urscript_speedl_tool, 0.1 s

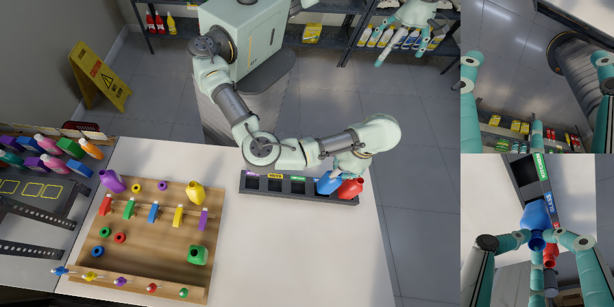R 347 684 303, 0 100 0, 82 0 57, 19, tips 0 -17 146, 14 8 145, -16 9 146. L 494 463 622, 0 100 0, -69 0 -72, 142, tips 0 82 147, 71 -41 147, -71 -41 147. Base. Camera 879, -1 88 48, 100 1 0

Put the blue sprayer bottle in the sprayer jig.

speedl(in_tool([0.000, -0.005, 0.102, 0.00, 0.00, 0.09]), a=5) # right
rq_move(248) # right
set_thumb([0.000, 0.000, 0.000]) # right
set_index([0.000, 0.000, 0.000]) # right
set_middle([0.000, 0.000, 0.000]) # right
speedl(in_tool([0.000, 0.000, 0.000, 0.00, 0.00, 0.00]), a=5) # left
rq_move(0) # left
set_thumb([0.000, 0.000, 0.000]) # left
set_index([0.000, 0.000, 0.000]) # left
set_middle([0.000, 0.000, 0.000]) # left
set_base([0.000, 0.000, 0.00])
